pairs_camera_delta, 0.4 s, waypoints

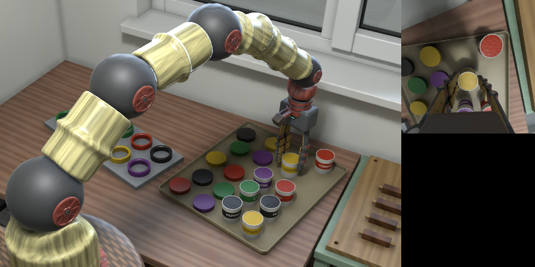R 249 68 1672, -3 80 60, 70 44 -56, 50. Base. Camera 1117, 2 -80 -60

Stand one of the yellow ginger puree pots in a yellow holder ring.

position x=-6 y=-11 z=-5 rotation rx=+0.1 ry=+0.0 rz=+0.0 grip=-4 | base forward=+0 left=+0 turn_left=+0.0
